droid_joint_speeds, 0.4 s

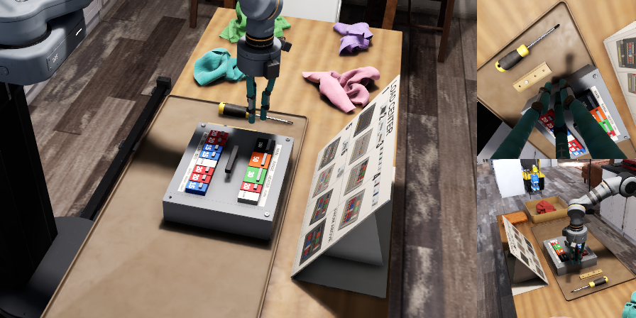R joints -56 66 61 59 -20 71 52, 632 47 942, 1 0 -100, 99 16 1, 20. Torso joints 834. Base. Camera 836 -1157 1837, -15 75 -65, 97 22 3

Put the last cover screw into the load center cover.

[-0.33, 0.33, -0.20, 0.47, 0.12, -0.33, -1.41, 0.84, 0.000, 0.000, 0.000, 0.000]
